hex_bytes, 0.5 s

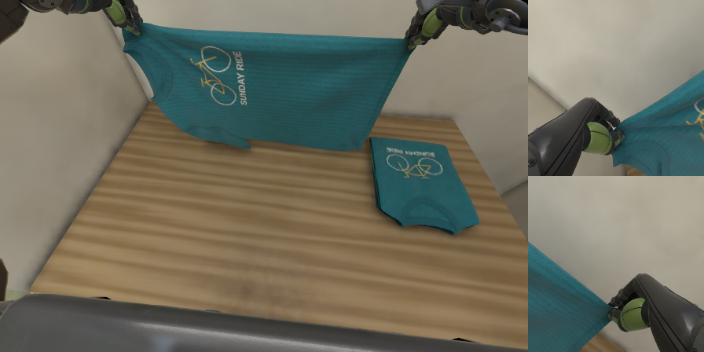R 319 212 510, 4 90 44, 4 -44 90, 0, tips 15 39 124, 22 52 126, 2 48 124, -12 47 122, -28 49 110. L -300 216 575, 3 90 43, -9 43 -90, 0, tips 20 -43 123, 22 -58 127, 1 -51 125, -13 -47 121, -28 -49 109. Base. Head 6 54. Camera 627, 0 82 58, 100 0 0

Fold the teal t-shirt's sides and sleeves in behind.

8294D28C19078007FEFFF8008008008008008008008008008008008008008008007F7B288C06F88027FFFFF800800800800800800800800800800800800800800800800800800800800
